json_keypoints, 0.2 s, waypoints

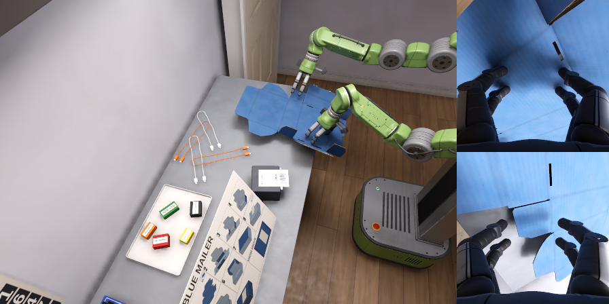R 698 -170 68, 23 43 -87, 1 90 44, 80, tips 19 -48 146, 18 48 146, -18 48 147, -18 -48 146. L 562 53 20, 29 0 -96, 55 82 16, 80, tips 19 48 147, 18 -48 146, -18 -48 146, -18 48 147. Base. Camera 579 966 1036, 27 -55 -79, -94 -32 -9
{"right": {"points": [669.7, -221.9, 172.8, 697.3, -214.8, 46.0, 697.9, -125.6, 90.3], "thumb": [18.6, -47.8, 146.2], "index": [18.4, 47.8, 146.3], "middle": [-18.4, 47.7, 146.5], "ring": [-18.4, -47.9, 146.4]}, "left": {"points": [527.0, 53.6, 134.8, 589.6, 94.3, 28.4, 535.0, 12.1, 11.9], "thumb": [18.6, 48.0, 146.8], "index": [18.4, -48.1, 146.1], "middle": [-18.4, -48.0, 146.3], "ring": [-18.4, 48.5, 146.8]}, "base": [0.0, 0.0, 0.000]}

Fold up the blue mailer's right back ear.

{"right": {"points": [668.8, -207.7, 148.8, 697.9, -201.3, 22.3, 698.5, -112.0, 66.1], "index": [18.4, 47.9, 146.2], "middle": [-18.4, 47.9, 146.9], "ring": [-18.4, -47.7, 146.5]}, "left": {"points": [527.9, 53.2, 127.7, 586.2, 88.8, 20.3, 540.2, 18.8, 5.8], "thumb": [18.6, 48.1, 146.8], "index": [18.4, -41.7, 146.6], "middle": [-18.4, -48.3, 146.4], "ring": [-18.4, 44.4, 146.8]}, "base": [0.1, 0.0, 0.000]}
